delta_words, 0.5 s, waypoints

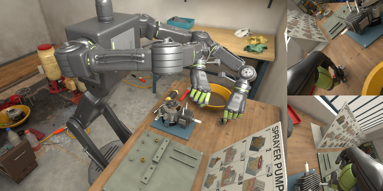R 202 484 584, -29 94 -18, 25 -10 -96, 12, tips 17 28 106, 17 66 108, 6 43 74, -10 40 66, -21 39 59. L 378 611 626, 0 100 -1, 57 1 82, 8, tips 15 -31 124, 15 -64 126, 6 -45 63, -10 -42 56, -22 -41 51. Base. Camera 1476, -1 60 80, 100 2 0

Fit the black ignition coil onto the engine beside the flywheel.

R right 0 open 1t500499501i500500500m500500500r500501499l500500500 L up 51 close 8t502479492i504521492m500500500r500499500l501501500 B500500500
